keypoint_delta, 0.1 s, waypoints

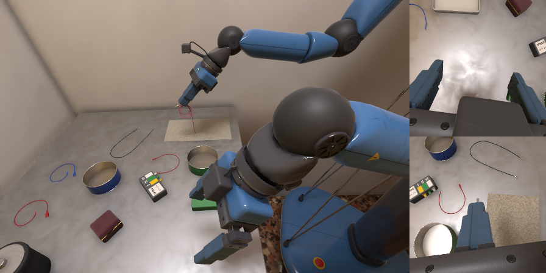R -86 311 539, -67 72 -17, -24 0 97, 0. L -23 310 144, -57 82 -7, -13 0 99, 94. Camera 483, -4 65 76, 100 6 0

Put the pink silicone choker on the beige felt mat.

R499530523503500494501500494 L500500500
